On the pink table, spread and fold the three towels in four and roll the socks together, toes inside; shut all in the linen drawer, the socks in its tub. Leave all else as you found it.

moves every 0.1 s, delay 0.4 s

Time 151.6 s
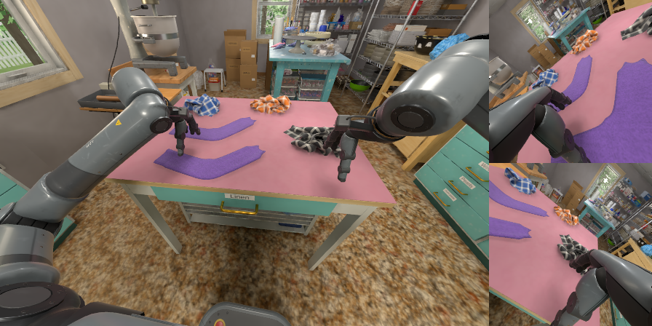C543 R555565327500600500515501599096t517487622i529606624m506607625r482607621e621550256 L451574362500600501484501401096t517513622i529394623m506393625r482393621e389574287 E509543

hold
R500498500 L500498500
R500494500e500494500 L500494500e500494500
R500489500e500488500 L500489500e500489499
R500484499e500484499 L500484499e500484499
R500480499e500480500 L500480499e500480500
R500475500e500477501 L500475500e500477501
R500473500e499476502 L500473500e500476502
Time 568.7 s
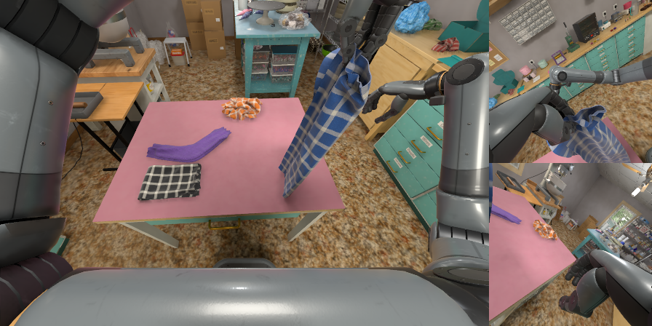C554 R602580361494599512458487590030t517523624i526570625m506570625r485570621e607588263 L544527329500599489400499495000t516455620i524444625m506444623r487449621e441508308 E500554

hold
hold
hold
hold
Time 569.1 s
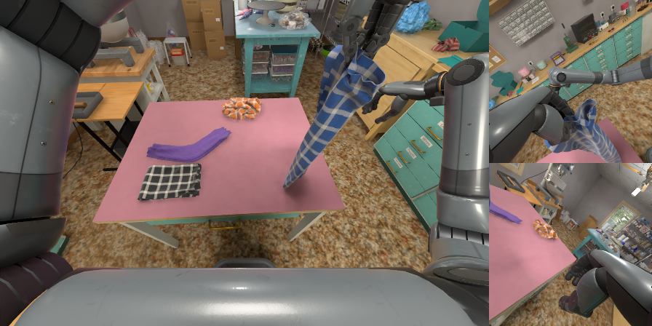C555 R602580361494599512458487590030t517523624i526570625m506570625r485570621e608588263 L545527329499599489400499496000t516455620i524444625m506444623r487449621e441509308 E500554

hold
hold
hold
hold
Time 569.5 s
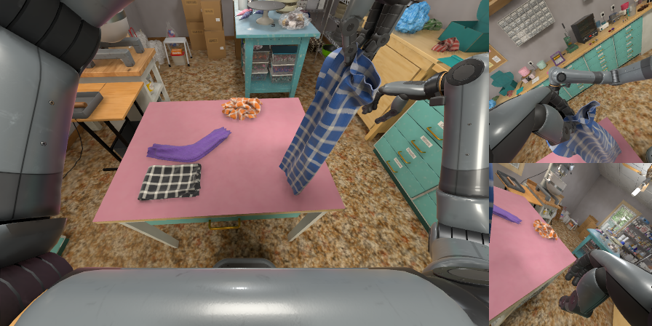C554 R602580361494599512458487590030t517523624i526570625m506570625r485570621e608588263 L545527329499599489400499496000t516455620i524444625m506444623r487449621e441509308 E500554

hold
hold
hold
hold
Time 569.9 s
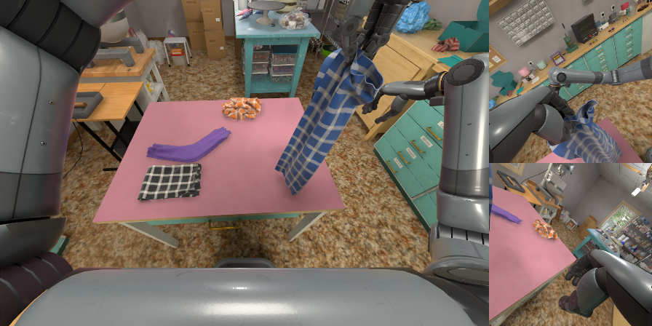C554 R602580361494599512458487590030t517523624i526570625m506570625r485570621e608588263 L544527329499599489400499496000t516455620i524444625m506444623r487449621e441509308 E500554

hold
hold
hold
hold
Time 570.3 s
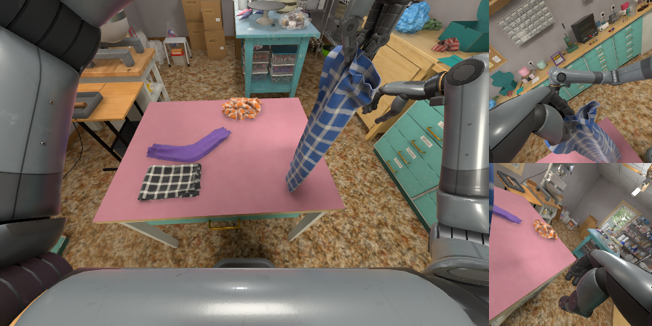C554 R602580361494599512458487590030t517523624i526570625m506570625r485570621e608588263 L544527329499599489400499496000t516455620i524444625m506444623r487449621e441509308 E500554

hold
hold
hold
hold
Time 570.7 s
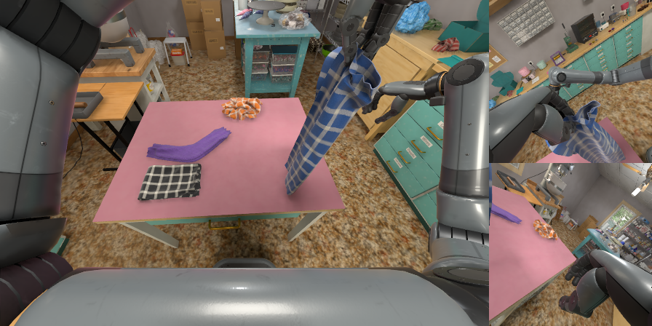C554 R602580361494599512458487590030t517523624i526570625m506570625r485570621e608588263 L544527329499599489400499496000t516455620i524444625m506444623r487449621e441509308 E500554

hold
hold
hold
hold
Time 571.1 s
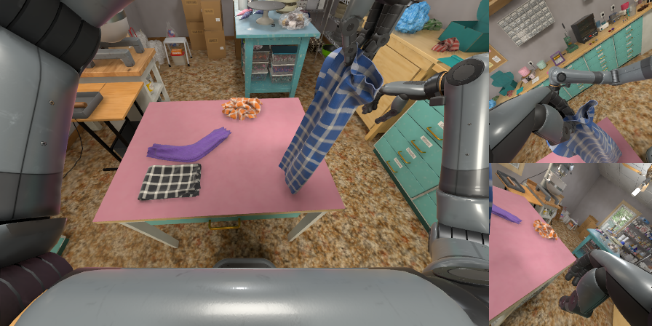C554 R602580361494599512458487590030t517523624i526570625m506570625r485570621e608588263 L544527329499599489400499496000t516455620i524444625m506444623r487449621e441509308 E500554

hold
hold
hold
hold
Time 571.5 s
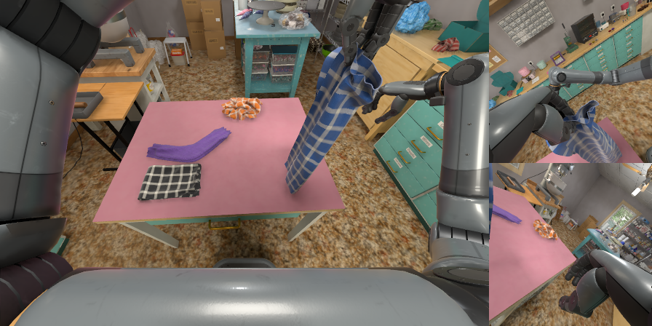C554 R602580361494599512458487590030t517523624i526570625m506570625r485570621e608588263 L545527329499599489400499496000t516455620i524444625m506444623r487449621e441509308 E500554

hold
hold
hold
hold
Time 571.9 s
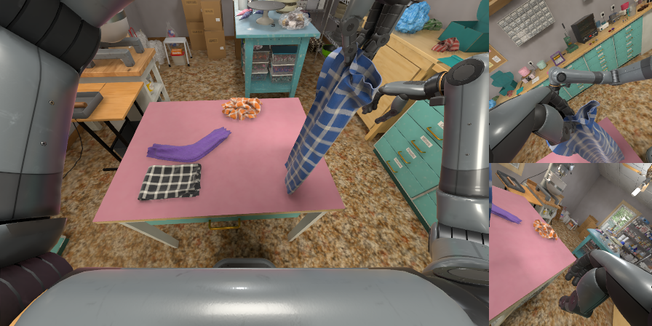C554 R602580361494599512458487590030t517523624i526570625m506570625r485570621e608588263 L545527329499599489400499496000t516455620i524444625m506444623r487449621e441509308 E500554

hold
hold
L499504501500500499500
L498510502500500498500e492503501
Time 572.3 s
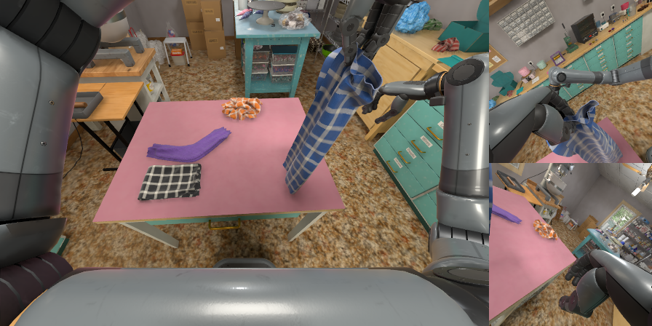C554 R602580361494599512458487590030t517523624i526570625m506570625r485570621e608588263 L545527329499599489400499496000t516455620i524444625m506444623r487449621e441509308 E500554

L495517503500500497500
L491521503500499497500
L483520501500499496500
L476517499500500496500
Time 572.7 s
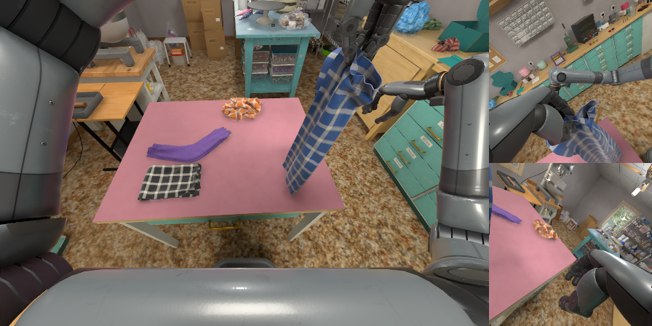C554 R602580361494599512458487590030t517523624i526570625m506570625r485570621e607588263 L544528330500599489400500496000t516455620i524444625m506444623r487449621e439509309 E500554

L472514498500500497500
L472511498500500497500e469508494
R500500500 L472511498500500498500e470507492
L472512499500500499500e471509491
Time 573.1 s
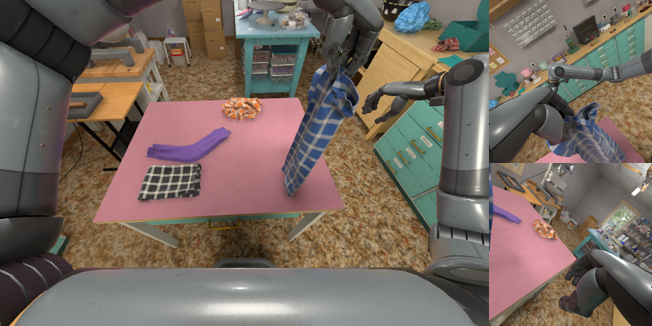C555 R602580361494599512458487590030t517523624i526570625m506570625r485570621e607588263 L539537331506599489400505495000t516455620i524444625m506444623r487449621e428515309 E500554

L473513499500500499500e473511491
L473514499499500499500e474510490
L473515499499500499500e476509489
L473514498499500499500
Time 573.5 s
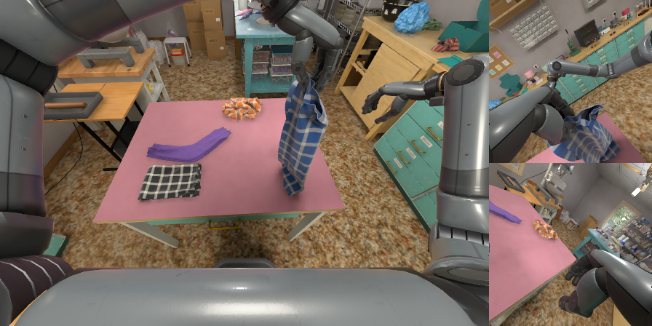C554 R602580361494599512458487590030t517523624i526570625m506570625r485570621e608588263 L527542330510599490401509495000t516455620i524444625m506444623r487449621e415519306 E500554

L473514498499500499500
L474515499498500499500
L474515499498500499500
L473514499
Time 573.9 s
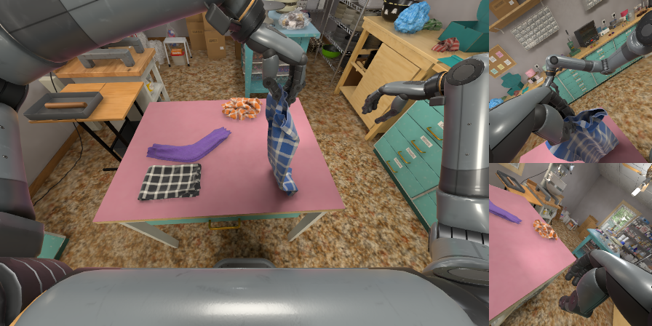C554 R602580361494599512458487590030t517523624i526570625m506570625r485570621e608588263 L515549330512599490401511494000t516455620i524444625m506444623r487449621e403523301 E500554

L473515499499500500500e483503484
L474515499498500500500
L474515498
L473515499
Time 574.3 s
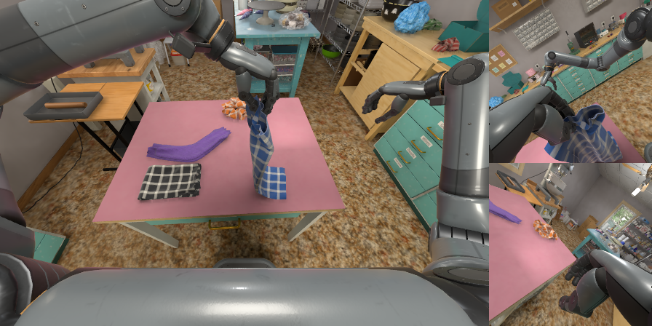C555 R602580361494599512458487590030t517523624i526570625m506570625r485570621e608588263 L503555329514598488401513494000t516455620i524444625m506444623r487449621e394528295 E500554

L473515499498501500500
L474515499
L474515499
L474515498499500501500
